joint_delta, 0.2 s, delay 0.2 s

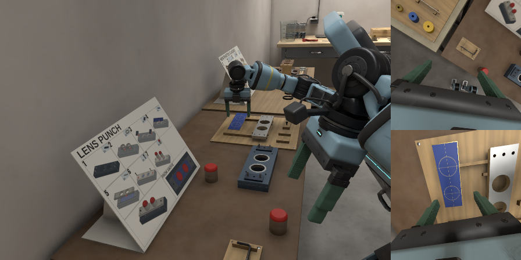R joints 130 77 -77 81 82 -111 106, 468 -604 62, -4 -10 -99, -97 25 2, 82. L joints 156 52 -74 111 107 -110 63, 449 255 245, 34 -1 -94, -1 -100 1, 110. Torso joints 287. Base. Camera 606 680 556, 5 -91 -40, -100 -2 -7

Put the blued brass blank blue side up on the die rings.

R464507492490491548519500 B500500500
